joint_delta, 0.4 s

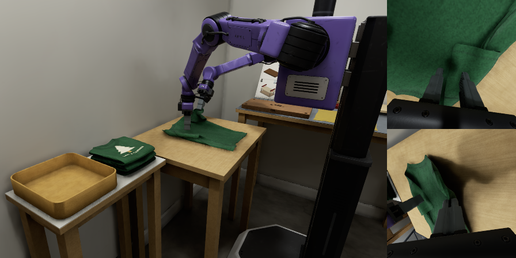R joints 83 46 73 75 108 66 -5, 575 -198 814, 0 54 -84, -1 -84 -54, 3. L joints 105 -18 23 62 -10 -53 82, 542 -13 769, 0 0 -100, -46 89 0, 32. Torso joints 732. Base. Camera -11 920 1149, 46 -82 -34, -87 -50 4

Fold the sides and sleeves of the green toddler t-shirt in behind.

R499499500499500500499502 L499500511515472505530500
